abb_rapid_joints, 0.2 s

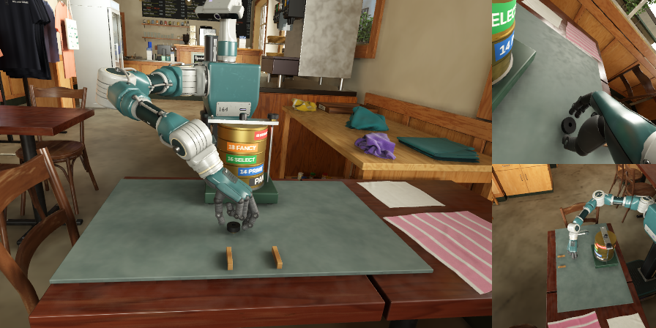R joints 90 40 -104 77 116 -45 -40, 628 -104 37, 1 -2 -100, 42 91 -1, 41, tips 15 18 124, 24 74 126, 6 75 126, -10 40 66, -21 39 59. Torso joints 564. Base. Camera 1266 -282 412, -90 28 -33, 28 96 6
MoveAbsJ [90.3,40.2,-104.4,77.4,115.7,-45.3,-40.1], vmax, fine, tool0;
g_MoveTo 40.9;
Set_thumb [15.0,18.4,124.4];
Set_index [23.5,73.7,125.9];
Set_middle [6.5,75.0,125.5];
Set_ring [-9.6,40.3,66.1];
Set_little [-21.0,39.2,59.3];
Set_torso [564.3];
Set_base [0.0,0.0,0.0];

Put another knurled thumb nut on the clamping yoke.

MoveAbsJ [89.6,40.1,-104.3,77.3,115.4,-44.7,-40.3], vmax, fine, tool0;
g_MoveTo 31.7;
Set_thumb [15.0,22.8,124.3];
Set_index [23.5,66.8,125.9];
Set_middle [6.5,69.1,125.5];
Set_ring [-9.7,40.2,65.3];
Set_little [-21.6,39.1,58.6];
Set_base [-0.1,-0.2,0.0];
